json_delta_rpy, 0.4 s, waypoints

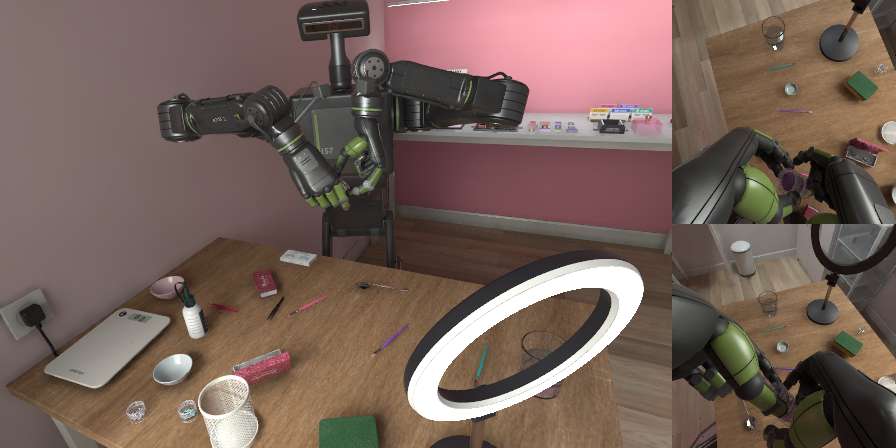R 449 16 306, -55 23 -80, 77 51 -38, 29, tips 15 16 124, 15 77 125, 6 44 75, -10 40 66, -22 39 60. L 448 32 333, 12 -69 -71, -13 -72 68, 22, tips 15 -28 124, 24 -65 125, 6 -65 125, -10 -43 56, -22 -42 51. Base. Camera 1202 111 621, -89 -12 -45, -10 99 -8

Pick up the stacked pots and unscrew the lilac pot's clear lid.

{"right": {"position": {"x": 0.0, "y": -0.1, "z": -1.6}, "grip": 0.23, "thumb": {"thumb_x": 0.0, "thumb_y": 6.0, "thumb_z": 0.0}, "index": {"index_x": 0.0, "index_y": -4.0, "index_z": 0.0}, "middle": {"middle_x": 0.0, "middle_y": 0.0, "middle_z": 0.4}, "ring": {"ring_x": -0.1, "ring_y": 0.4, "ring_z": -0.4}, "little": {"little_x": 0.4, "little_y": 0.5, "little_z": -0.2}}, "left": {"position": {"x": 0.2, "y": 0.1, "z": 0.0}, "grip": 0.08, "thumb": {"thumb_x": 2.8, "thumb_y": -24.1, "thumb_z": -8.1}, "index": {"index_x": -2.1, "index_y": 12.9, "index_z": -3.9}, "middle": {"middle_x": 0.0, "middle_y": 11.0, "middle_z": -4.0}, "ring": {"ring_x": -0.1, "ring_y": -0.2, "ring_z": -0.1}, "little": {"little_x": 0.7, "little_y": 0.8, "little_z": 0.7}}, "base": {"forward": 0.1, "left": 0.0, "turn_left": 0.0}}
